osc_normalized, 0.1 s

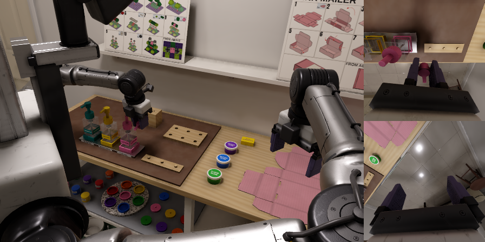R 560 -187 326, 0 0 -100, 0 -100 0, 94. L 407 368 173, 14 6 -99, 41 -91 0, 25. Base. Camera 70 -513 728, 44 74 -51, 87 -50 1

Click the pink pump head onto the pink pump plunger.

[0.000, 0.000, 0.000, 0.000, 0.000, 0.000, -1.00, -0.042, 0.118, 0.059, -0.028, 0.063, -0.041, 1.00, 0.000, 0.000, 0.000]
